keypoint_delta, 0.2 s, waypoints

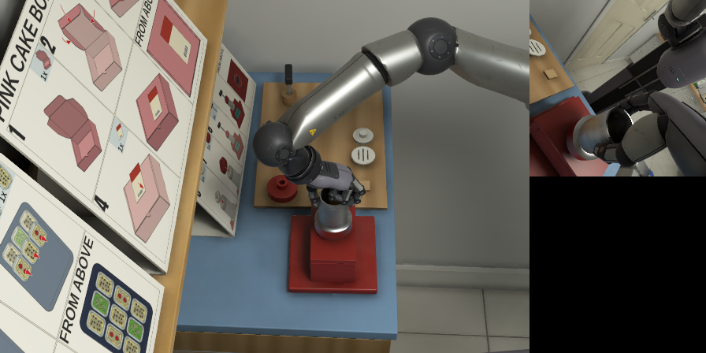R 65 1186 957, 0 100 1, 99 0 13, 44, tips 13 12 104, 20 69 106, 5 69 105, -9 36 46. Base. Camera 1352, -3 76 65, 100 4 0

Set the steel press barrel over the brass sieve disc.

R499501502518499524483499470t503522495i499489499m500485497r500500500 B500500500
